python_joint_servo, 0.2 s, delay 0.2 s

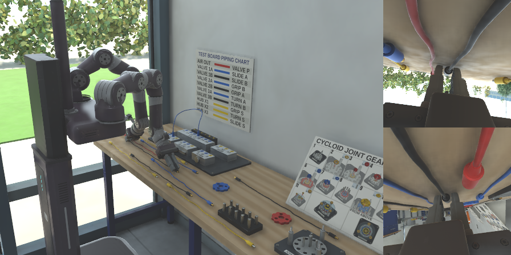R joints -29 84 -2 99 -62 50 2, 368 -193 758, 0 -77 -64, 100 0 1, 15. L joints -10 54 59 63 -76 52 -6, 372 305 758, 0 77 -63, -100 0 0, 16. Torso joints 742. Base. Camera -550 -1593 1517, 56 77 -31, 81 -59 1
right.servo_j([-0.500, 1.462, -0.037, 1.733, -1.086, 0.874, 0.028])
right.gripper.move(0.015)
left.servo_j([-0.178, 0.938, 1.022, 1.101, -1.325, 0.900, -0.107])
left.gripper.move(0.016)
torso.move(0.742)
base.move(0.000, 0.000, 0.000)

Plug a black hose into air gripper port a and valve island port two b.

right.servo_j([-0.495, 1.464, -0.036, 1.732, -1.089, 0.864, 0.028])
right.gripper.move(0.000)
left.servo_j([-0.174, 0.941, 1.023, 1.100, -1.333, 0.887, -0.111])
left.gripper.move(0.000)
torso.move(0.740)
